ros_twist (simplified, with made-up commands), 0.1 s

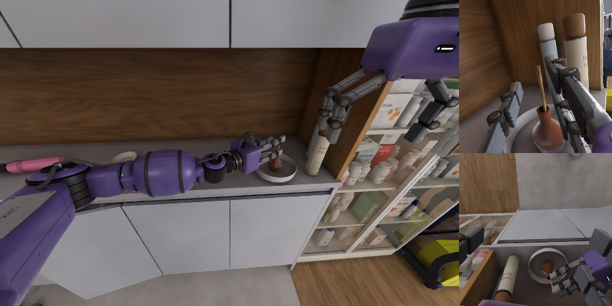R 502 -187 300, 0 0 -100, 0 100 0, 128. L 717 -54 147, 71 -71 0, -71 -71 0, 40. Camera 209 16 436, 81 15 -56, 18 -98 0

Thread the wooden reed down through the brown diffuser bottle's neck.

right_twist: {linear: {x: 0.000, y: 0.000, z: 0.000}, angular: {x: 0.00, y: 0.00, z: 0.00}}
right_gripper: {position: 0.128}
left_twist: {linear: {x: -0.114, y: 0.115, z: 0.020}, angular: {x: 0.00, y: 0.00, z: 0.00}}
left_gripper: {position: 0.040}
